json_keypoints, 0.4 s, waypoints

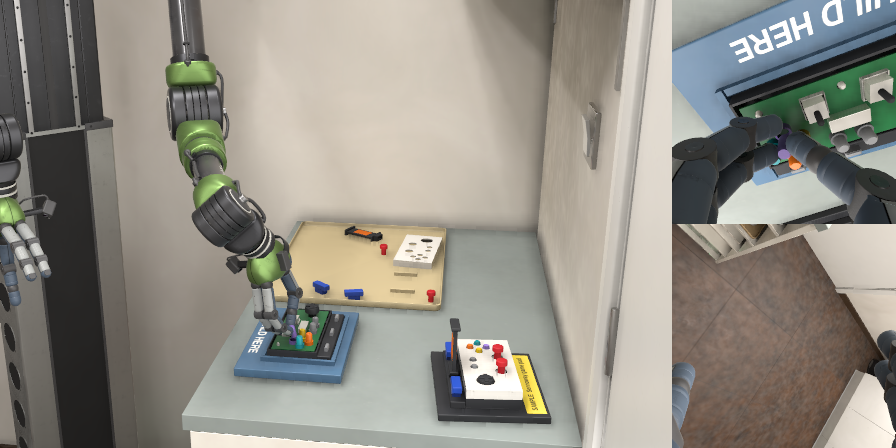R 310 -222 1003, 58 0 -82, 82 0 58, 126, tips 0 -75 146, 12 74 147, -12 74 147. L 516 139 899, 19 16 -97, -29 95 10, 3, tips 0 10 145, 12 -10 147, -12 -10 146. Base. Camera 1600 -653 1534, -73 61 -32, 64 77 0
{"right": {"points": [240.9, -221.1, 1100.9, 250.6, -221.5, 960.7, 369.9, -221.8, 1045.1], "thumb": [0.0, -74.9, 145.6], "index": [11.5, 73.7, 146.7], "middle": [-11.5, 73.7, 146.7]}, "left": {"points": [492.9, 119.4, 1015.7, 512.2, 149.7, 900.6, 518.9, 127.6, 898.3], "thumb": [0.0, 10.3, 144.9], "index": [11.5, -9.7, 147.0], "middle": [-11.5, -10.3, 146.5]}, "base": [0.0, 0.0, 0.000]}

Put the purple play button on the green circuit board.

{"right": {"points": [240.9, -221.3, 1100.8, 250.7, -221.7, 960.7, 369.9, -221.9, 1045.1], "index": [11.5, 73.6, 146.8], "middle": [-11.5, 73.6, 146.8]}, "left": {"points": [491.9, 118.1, 1009.9, 512.1, 147.8, 895.0, 517.9, 128.6, 892.8], "thumb": [0.0, 7.6, 144.0], "index": [11.5, -9.6, 147.0], "middle": [-11.5, -5.2, 144.7]}}
